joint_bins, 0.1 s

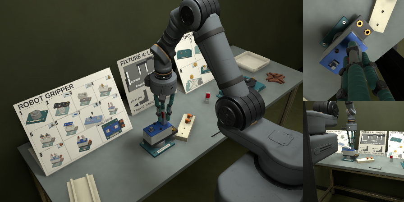R joints -3 7 33 115 -13 37 -8, 556 -21 145, 0 -3 -100, -5 -100 3, 24. Torso joints 871. Base. Camera -95 592 884, 61 -52 -59, -65 -76 -1

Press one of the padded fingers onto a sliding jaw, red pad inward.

128 128 128 128 128 128 128 0 128 128 128 128
